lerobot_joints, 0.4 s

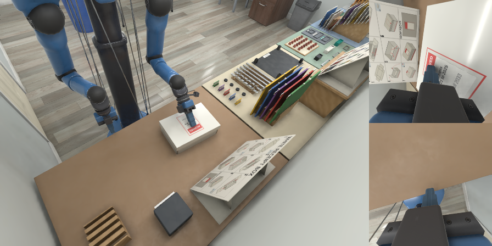R joints -22 -27 138 -3 -99 15, 290 -145 54, 20 2 -98, 10 -99 0, 0. L joints 1 -23 132 -5 -61 -83, 452 237 106, 74 9 -66, -66 -8 -75, 0. Torso joints 651. Base. Camera 927 -107 914, -50 31 -81, 44 90 7
{"right_j1.pos": -22.0, "right_j2.pos": -27.3, "right_j3.pos": 137.9, "right_j4.pos": -3.4, "right_j5.pos": -99.2, "right_j6.pos": 15.1, "right_grip.pos": 0, "left_j1.pos": 0.6, "left_j2.pos": -22.7, "left_j3.pos": 131.6, "left_j4.pos": -5.2, "left_j5.pos": -60.8, "left_j6.pos": -83.4, "left_grip.pos": 0, "t1.pos": 651.5, "forward.pos": 0.0, "left.pos": 0.0, "turn_left.pos": 0.0}

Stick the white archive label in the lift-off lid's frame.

{"right_j1.pos": -22.1, "right_j2.pos": -27.4, "right_j3.pos": 137.9, "right_j4.pos": -3.4, "right_j5.pos": -99.2, "right_j6.pos": 15.2, "right_grip.pos": 0, "left_j1.pos": 1.2, "left_j2.pos": -19.0, "left_j3.pos": 128.7, "left_j4.pos": -4.6, "left_j5.pos": -61.7, "left_j6.pos": -84.2, "left_grip.pos": 0, "t1.pos": 651.5, "forward.pos": 0.0, "left.pos": 0.0, "turn_left.pos": 0.0}
